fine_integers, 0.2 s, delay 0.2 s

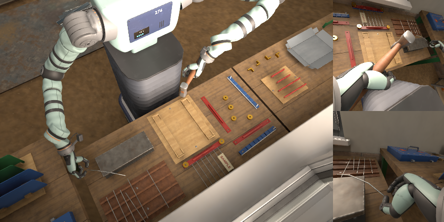R 382 -490 42, 36 42 -83, 75 -66 0, 4, tips 15 27 89, 15 51 90, 5 37 61. L 256 56 201, -62 -70 -35, -60 14 78, 0, tips 30 -55 86, 17 -36 54, 4 -33 54. Base. Camera 709 -296 1001, -37 22 -90, 52 85 0
38169,-48977,4205,-25447,-11585,-7689,408,1496,2706,8920,1534,5087,9027,509,3661,6138,25644,5639,20108,15381,-11715,-986,0,2990,-5484,8562,1723,-3579,5418,448,-3330,5372,0,0,0

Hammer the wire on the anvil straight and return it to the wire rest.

38533,-48619,3560,-25361,-11775,-7719,710,1470,2527,9097,1457,5380,9198,509,3641,6215,25653,5658,20171,15363,-11777,-902,0,2924,-5804,8395,1844,-4057,4698,448,-3430,5272,1,-6,-2
